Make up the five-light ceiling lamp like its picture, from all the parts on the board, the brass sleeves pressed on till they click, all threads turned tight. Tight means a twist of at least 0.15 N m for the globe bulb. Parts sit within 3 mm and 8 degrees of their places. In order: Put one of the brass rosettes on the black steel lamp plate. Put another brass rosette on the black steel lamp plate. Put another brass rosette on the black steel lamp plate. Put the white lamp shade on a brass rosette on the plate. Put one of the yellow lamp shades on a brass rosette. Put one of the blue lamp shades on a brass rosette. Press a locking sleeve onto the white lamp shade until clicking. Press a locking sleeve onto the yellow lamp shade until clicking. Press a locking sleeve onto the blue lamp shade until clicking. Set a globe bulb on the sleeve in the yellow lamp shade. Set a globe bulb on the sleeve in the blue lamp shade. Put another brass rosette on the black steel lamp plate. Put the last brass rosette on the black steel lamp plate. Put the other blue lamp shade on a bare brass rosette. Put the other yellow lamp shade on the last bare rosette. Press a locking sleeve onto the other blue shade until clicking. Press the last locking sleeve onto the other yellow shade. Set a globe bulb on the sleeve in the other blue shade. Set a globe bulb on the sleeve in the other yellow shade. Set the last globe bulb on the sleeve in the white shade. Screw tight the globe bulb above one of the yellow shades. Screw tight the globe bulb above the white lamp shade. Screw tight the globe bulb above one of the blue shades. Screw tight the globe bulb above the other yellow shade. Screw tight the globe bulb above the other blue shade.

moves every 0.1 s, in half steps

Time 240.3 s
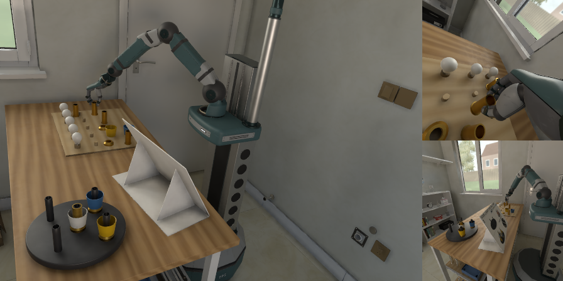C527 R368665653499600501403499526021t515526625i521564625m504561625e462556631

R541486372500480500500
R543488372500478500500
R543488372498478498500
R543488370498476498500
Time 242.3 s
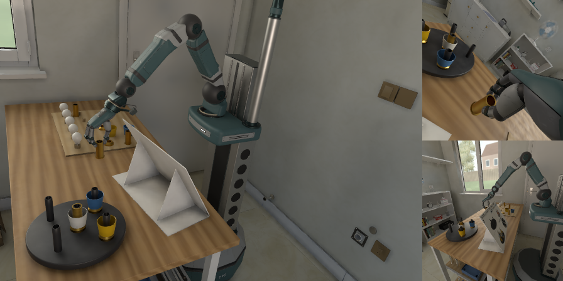C527 R416652522500600501423500436021t514526624i521564625m504561625e488542585

R547486368498476500500
R549486368498476500500
R549486370500478500500
R549486370500480498500
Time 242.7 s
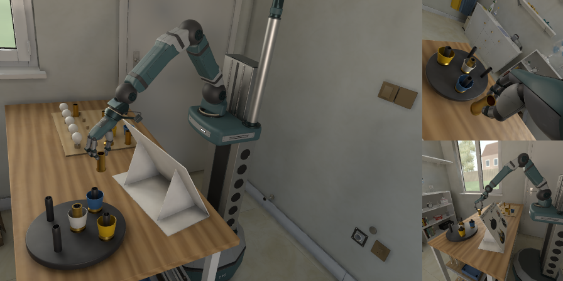C527 R426649496500600501435500424021t514526624i521564625m504561625e489546575

R549486370498480500500
R547486372498480500500
R546486376498482500500
R544488382498484500500
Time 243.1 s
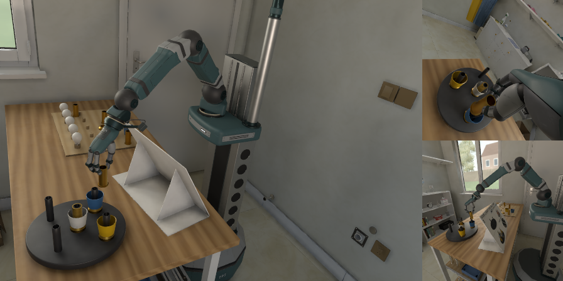C527 R435646469500600501447501415021t514526624i521564625m504561625e490554562

R542490390498486500500
R539494400498488500500
R534498414498490500500
R523504437498492500500
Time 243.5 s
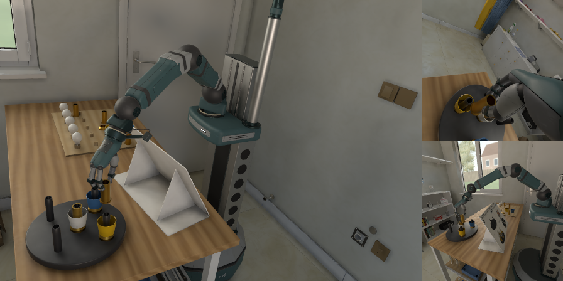C527 R443644448500600501455501411021t514526624i521564625m504561625e491566551

R514508463
R507506484498498500500
hold
R502500500
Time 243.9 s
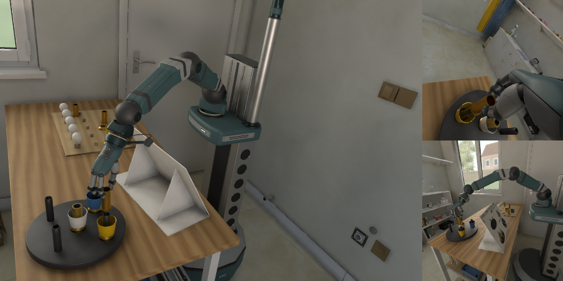C527 R445646443500600500457500410021t514526624i521564625m504561625e491570548

hold
R500502500
R500510500
R500520500
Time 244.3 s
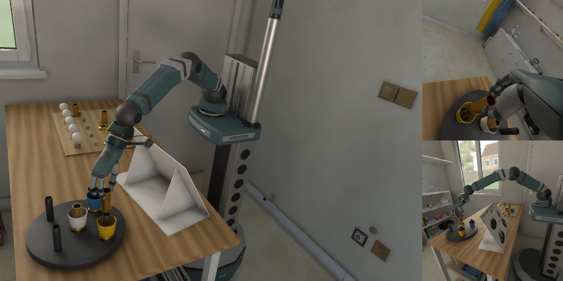C527 R445647443500600500457500410021t514526624i521564625m504561625e491570548

R500528500t502514497i499490497
R500532500
R500530500
R500530500
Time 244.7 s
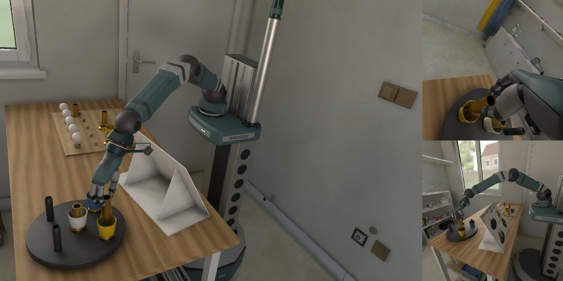C527 R445654443500600500457500410021t514526624i521563625m504561625e491573546

R500544502
R498556502
R498558502
R500550502
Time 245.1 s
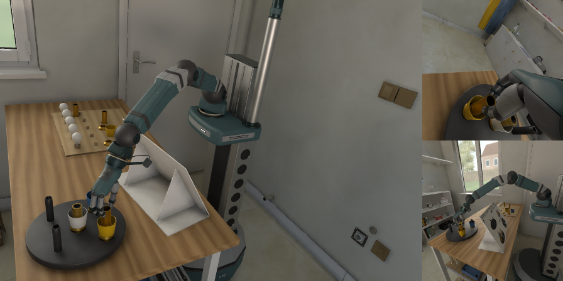C527 R445665443500600500457500410021t514526625i521563625m504561625e490577544

R500536500
R500524500
R500512500
hold
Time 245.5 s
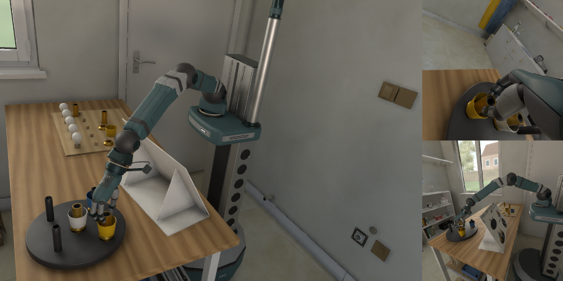C527 R445669443500600500457500410021t514526625i521563625m504561625e489580543

hold
Rt502519495i499488496m501494497
Rt504531489i499480492m501490495
R500502500t506541481i499473487m501486493
Rt506542481
R500502500i499473488
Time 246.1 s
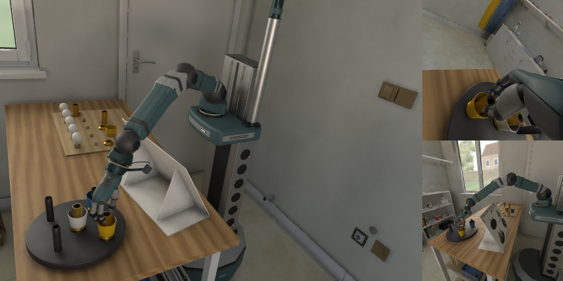C527 R445669443500600500457500410020t514527624i521562625m504560625e489580543

R500504500m501486494
R500512500
R500522500500500500500
R500528500
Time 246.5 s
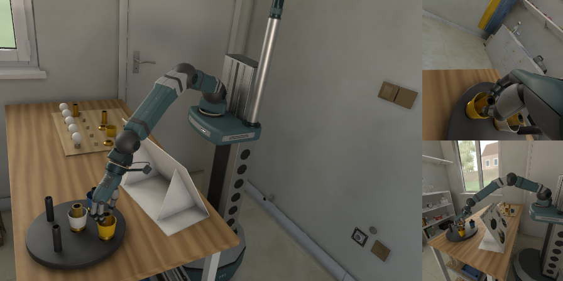C527 R445670443500600499457499410020t514527624i521562625m505560625e489580543

R500536500
Rt507542480i499474488
hold
R502526500
hold
Rt507540482i500476489m499489495
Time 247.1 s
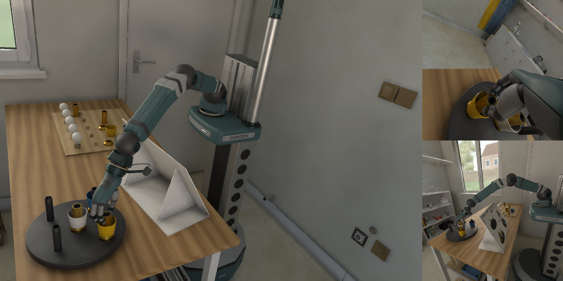C527 R445671443499600499457499410019t513526624i520561625m505559624e489581543

R502516500t505534487i500481492m499491496
R502506500t505529491i501484495m500493498
R500496500t505525492i501486495m501494498
R500488500t504523494i500488496m501495499
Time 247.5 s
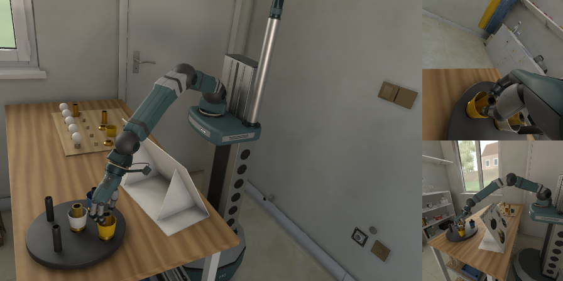C527 R445671444500600500457500410020t513526624i521562625m504560624e489581543

R502488500t503521494i499488496
Rt503520495i500489496m500495498
Rt503518495i499490497
hold
Rt502513497i499492498m500496499
Rt501504499i500497499m500499499
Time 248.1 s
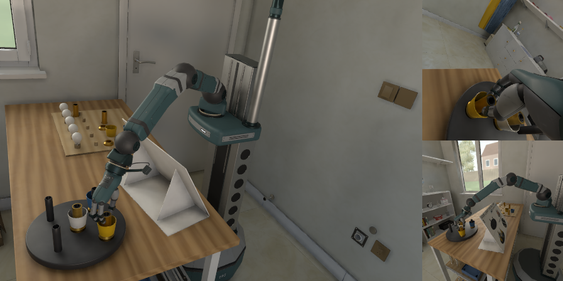C527 R445670444500600500457500410021t513526625i520563626m504560625e489580543

Rt500499500i501501500m500501500
Rt500497500i501503500m500503500
Rt500496500i500505500m500505500
Rt502490500i500512500m500515500
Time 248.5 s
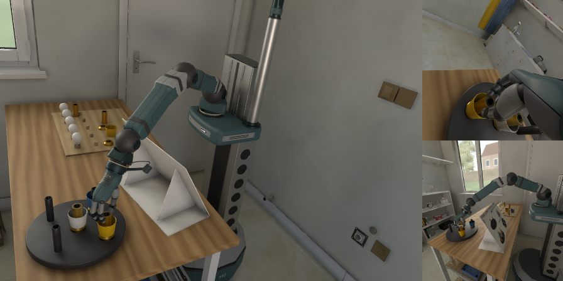C527 R445669443500600500457500410028t513522625i521566626m504564625e489579543

Rt502494500i500510500m500512500
Rt502498500
hold
R500500500
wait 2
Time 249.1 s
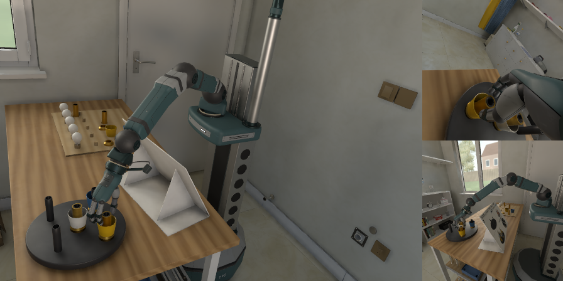C527 R445669443500600500457500410043t515518625i521576626m504576625e489580543

R500498500
R500488500
R498474504
R487462519500502500500
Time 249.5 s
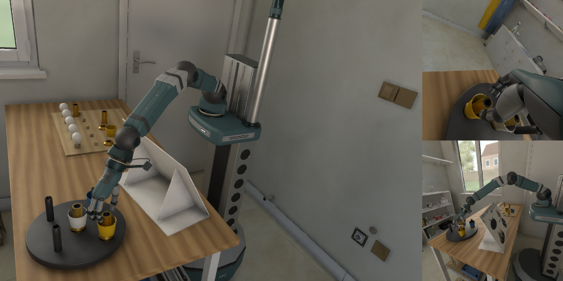C527 R445665444500600500457500410043t515518625i521576626m504576625e489578544

R474456539500506500500
R459468564500510500500
R448484585500514500500
R441494601500516500500
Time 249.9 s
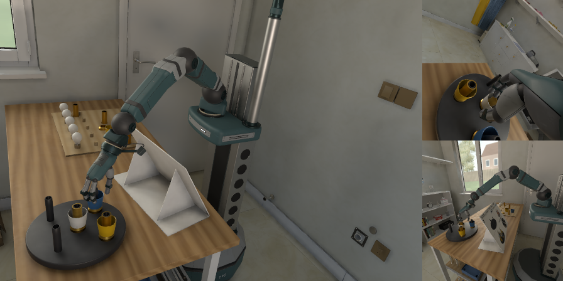C527 R436660459500600499449499414043t515518625i521576626m504576625e487568552

R438498609500518500500
R436502613502520498500
R434502615502520498500
R434502619502520500500
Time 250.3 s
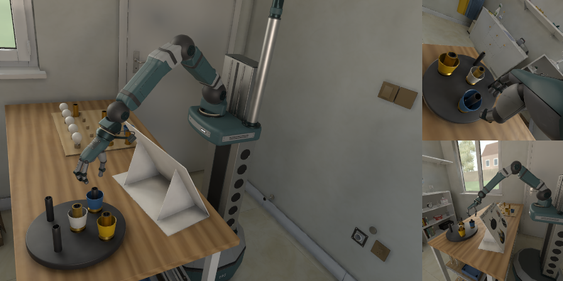C527 R422660482500600500437500422043t515518625i521576626m504576625e483558563

R436502619500522500500
R436504621500522500500
R436506621502522500500
R436504621502522500500
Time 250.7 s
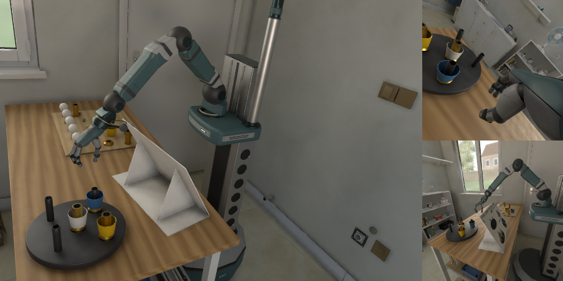C527 R409661507500600499425499434043t515518625i521576626m504576625e479553573

R436504621502524500500
R438504621500524500500
R438504623500524500500
R438502623502524500500
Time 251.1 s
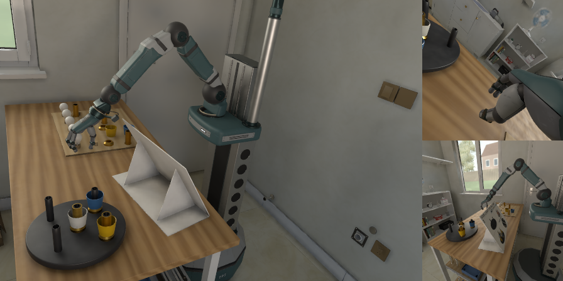C527 R396662532500600500414499448043t515518625i521576626m504576625e475550583

R439502625502526500500
R441504625500526500500
R441504625500526500500
R441504625502524500500
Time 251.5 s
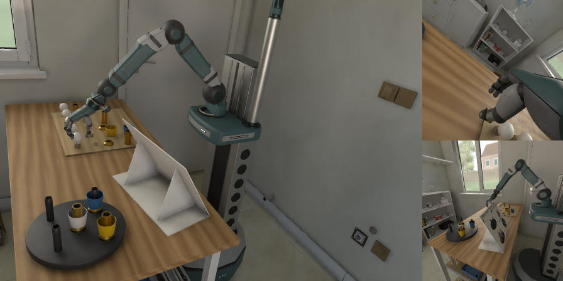C527 R384662558500600499406500466043t515518625i521576626m504576625e470550593

R441502625502524500500
R443502625500524500500
R445502625500524502500
R445502627500524502500
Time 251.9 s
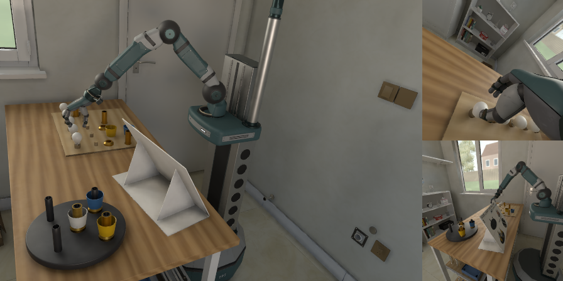C527 R373663580500600500402500481043t515518625i521576626m504576625e465552602

R447502627500524500500
R447500625502522500500
R447500625502520500500
R447500627500522500500
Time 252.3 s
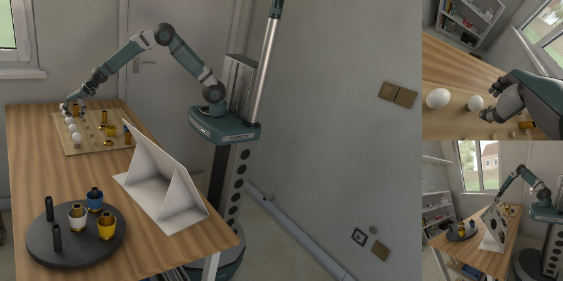C527 R360663609500600500400500500043t515518625i521576626m504576625e460556612

R449502628500522502500
R451502628502520502500
R453500626502518502500
R453500626500518500500
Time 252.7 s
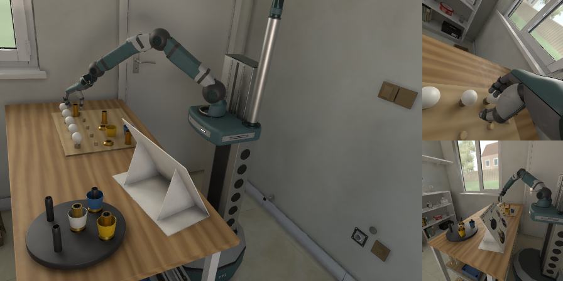C527 R349663636500600500401500515043t515518625i521576626m504576625e454564623

R456500622500518500500
R458502618500516502500
R460502610502514502500
R465504600502512502500
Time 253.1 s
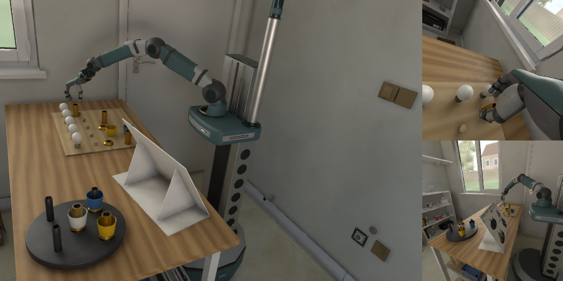C527 R340664659500600500403500526043t515518625i521576626m504576625e449576633

R471506589500512502500
R481510563500508502500
R490512538500504502500
R495508518
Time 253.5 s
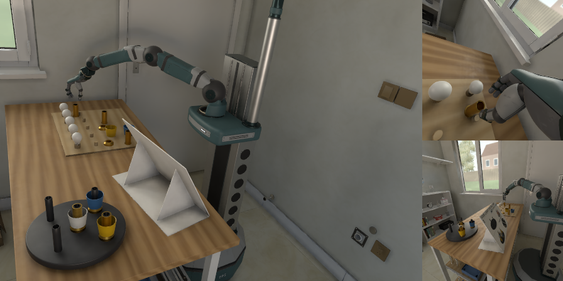C527 R336666671500600500405500531043t515518625i521576626m504576625e446588639

hold
R500500502500500500500
hold
hold
R500512498
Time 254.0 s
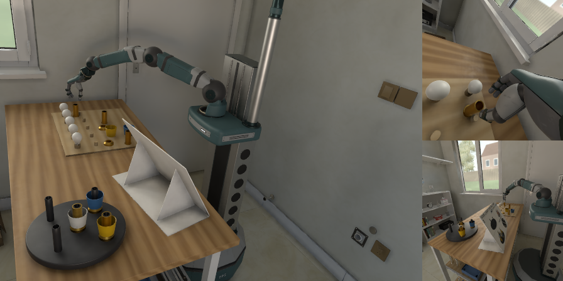C527 R336666672500600500405500531043t515518625i521576626m504576625e445589640

R498526496
R498544496500498500500
R498554498
R500548500
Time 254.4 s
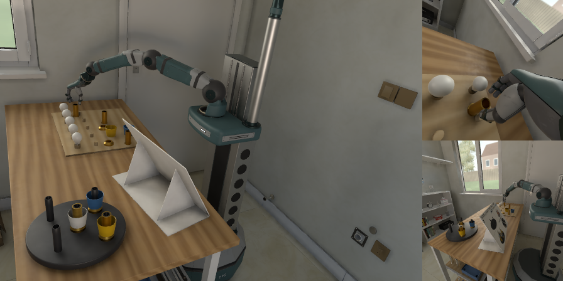C527 R336674671500600500405500531043t515518625i521576626m504576625e444593640

R500532500500500500500
R502516500
hold
hold
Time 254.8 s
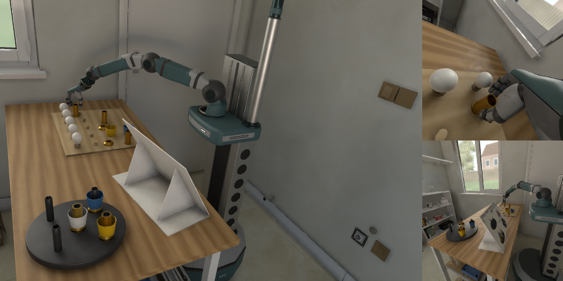C527 R336679671500600500405500531043t515518625i521576626m504576625e443596640

hold
Rt500508500i500494500m500495500
hold
Rt500508500i500494500m500495500
Rt500506500i500494500m500495500
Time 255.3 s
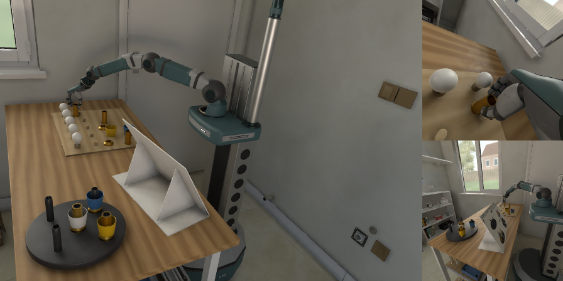C527 R336679671500600500405500531030t515525625i521570626m504571625e444596640

Rt500506500i500494500m500495500
Rt500505500i500494500m500495500
Rt500500499i500499499m500495500
Rt500503499i500497499m500499500
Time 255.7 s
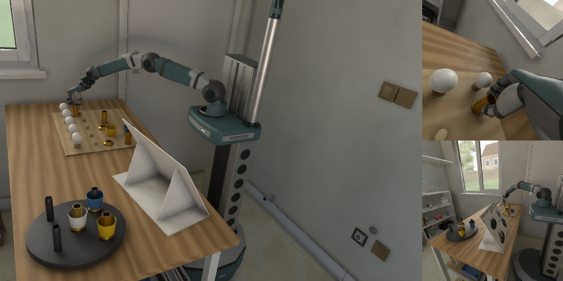C527 R336679671500600500405500531024t515527625i521566626m504566626e444596640

Rt501509497i499494498m500499499
Rt501515496i499491498m500498498
R500498500t502517495i499489497m500496498
R500486500t501516496
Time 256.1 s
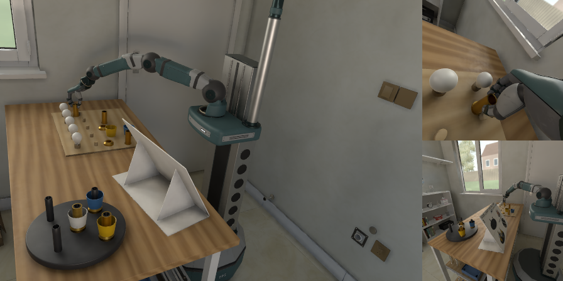C527 R336679671500600500405500531022t515529624i521566626m504566625e444596640

R502472494
R520464469500496500500
R537464442500492500500t502515496
R550468418500490500500
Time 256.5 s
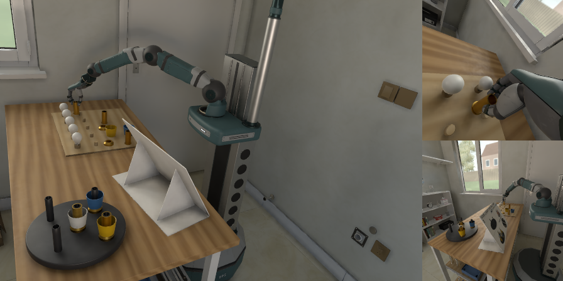C527 R340672665499600500404499528022t514529624i521566626m504566625e446584637

R557474405500488500500
R559478395500486498500
R562480387498486498500
R564482383498484498500
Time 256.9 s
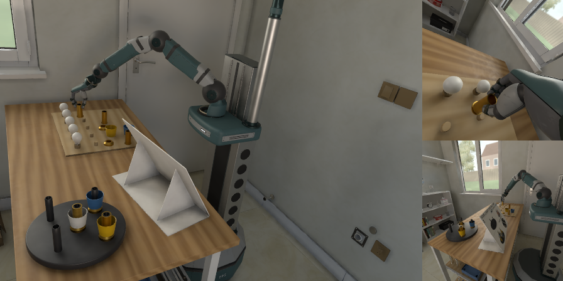C527 R353667643499600500402499519022t515529624i521566626m504566625e454565628

R564482379500482498500
R562482379500480498500
R562482377500480498500
R561482375498478498500
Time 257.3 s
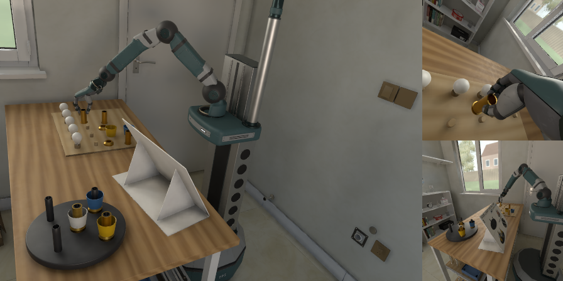C527 R367663619499600501400499505022t515529624i521566626m504566625e463553617

R559482375498478498500
R559482373498476498500
R559482373500476498500
R557482373500474498500
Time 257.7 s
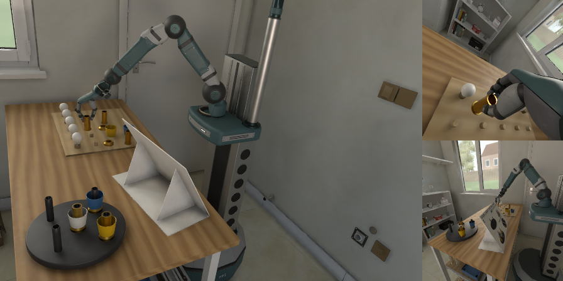C527 R380660593499600501401499487022t515529624i521566626m504566625e471546608

R557482373500474498500
R557482371498474498500
R557482369498474500500
R555482369498472500500
